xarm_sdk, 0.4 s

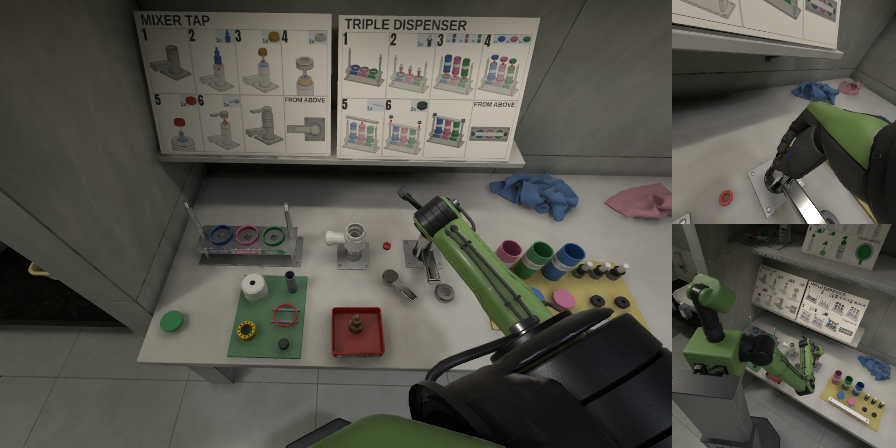R 473 -449 122, 28 6 -96, 20 -98 0, 1, tips 16 33 123, 19 54 122, 6 44 65, -10 42 57. Base. Head -25 53. Camera 125 -28 786, 54 -26 -80, -42 -91 0
arm.set_servo_cartesian([473.3, -448.5, 122.4, 180.0, -16.3, 11.7])
arm.set_gripper_position(10)
arm.move_thumb(16.0, 32.8, 123.4)
arm.move_index(18.7, 53.6, 122.4)
arm.move_middle(6.4, 44.4, 64.9)
arm.move_ring(-10.0, 42.0, 57.5)
base.move(0.0, 0.0, 0.0)
head.move(-25.0, 53.0)

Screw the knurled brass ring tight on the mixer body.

arm.set_servo_cartesian([455.7, -455.6, 116.9, 179.8, -14.5, 10.8])
arm.set_gripper_position(250)
arm.move_thumb(14.5, 13.8, 124.0)
arm.move_index(15.2, 79.2, 125.2)
arm.move_middle(6.4, 43.6, 73.0)
arm.move_ring(-10.1, 40.4, 65.6)
base.move(-0.1, 0.0, 0.0)
